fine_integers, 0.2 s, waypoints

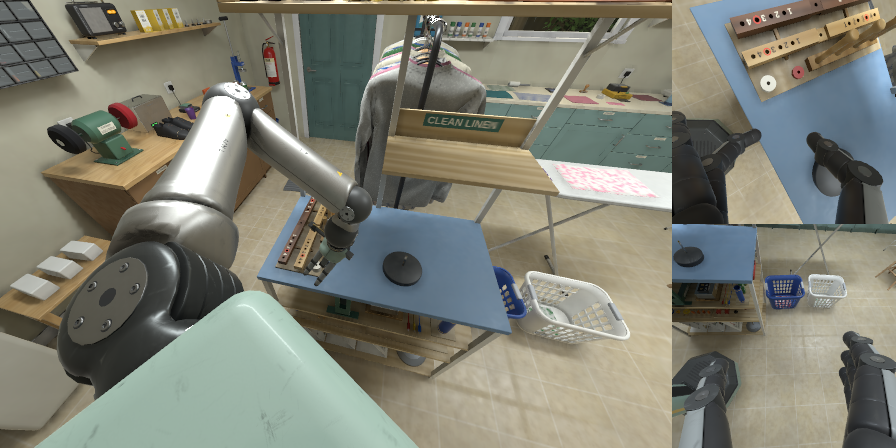R 308 -574 1181, 63 27 -73, 49 -86 11, 126, tips 0 -75 145, 23 74 147, 0 74 147, -23 74 147. L 428 347 1030, 24 32 -92, 97 -2 25, 52, tips 0 36 145, 23 -103 129, 0 -34 146, -23 -103 129. Base. Head 42 46. Camera 112 53 1614, 52 47 -72, 67 -74 0
30817,-57390,118103,-27333,-7892,-11094,12610,0,-7530,14509,2303,7363,14674,0,7363,14674,-2303,7363,14674,42792,34685,102988,-21169,-21550,-6287,5174,0,3551,14467,2303,-10259,12917,0,-3392,14635,-2303,-10259,12917,0,0,0,7334,7994

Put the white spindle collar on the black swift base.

30818,-57391,118097,-27336,-7899,-11107,12610,0,-7528,14510,2303,7360,14675,0,7360,14675,-2303,7360,14675,42111,37126,100301,-23350,-17385,-7712,5194,0,3530,14442,2303,-10280,12949,0,-3424,14640,-2303,-10279,12950,1,-2,-3,7323,7995
